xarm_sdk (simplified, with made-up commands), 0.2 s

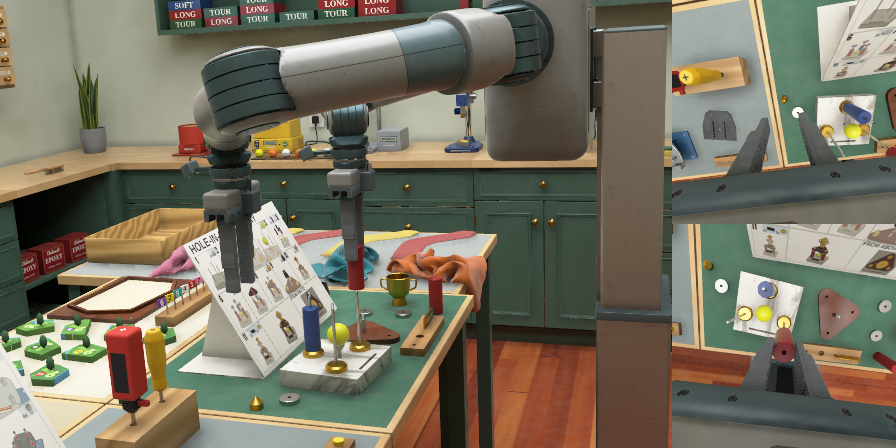R 389 72 233, 0 0 -100, 0 -100 0, 31. L 521 300 238, 0 0 -100, 1 -100 0, 46. Base. Camera -126 1547 642, 34 -91 -22, -94 -34 -6
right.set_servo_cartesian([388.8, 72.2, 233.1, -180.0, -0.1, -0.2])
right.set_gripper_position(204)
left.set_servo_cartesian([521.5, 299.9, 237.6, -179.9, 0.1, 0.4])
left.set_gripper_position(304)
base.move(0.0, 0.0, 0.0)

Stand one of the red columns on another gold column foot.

right.set_servo_cartesian([389.6, 71.9, 199.1, -180.0, -0.1, -0.2])
right.set_gripper_position(137)
